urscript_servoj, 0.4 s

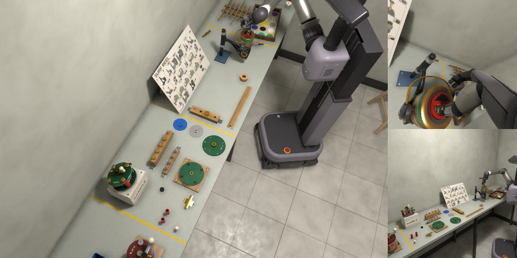R joints 152 53 47 117 -88 -105 119, 425 -256 262, -1 0 -100, 28 -96 0, 50, tips 11 6 104, 20 69 105, 5 69 105, -8 34 56. Torso joints 697. Base. Camera 820 1085 1515, -4 -50 -87, -100 8 0
servoj([2.6446, 0.9244, 0.8145, 2.0338, -1.5349, -1.8406, 2.0735])
rq_move(96)
set_thumb([0.011, 0.006, 0.104])
set_index([0.020, 0.069, 0.105])
set_middle([0.005, 0.069, 0.105])
set_ring([-0.008, 0.034, 0.056])
set_torso([0.697])
set_base([0.000, 0.000, 0.0000])

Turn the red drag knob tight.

servoj([2.6615, 0.9606, 0.7910, 2.0312, -1.5650, -1.8415, 2.0389])
rq_move(139)
set_thumb([0.014, 0.014, 0.104])
set_base([0.000, 0.000, -0.0002])
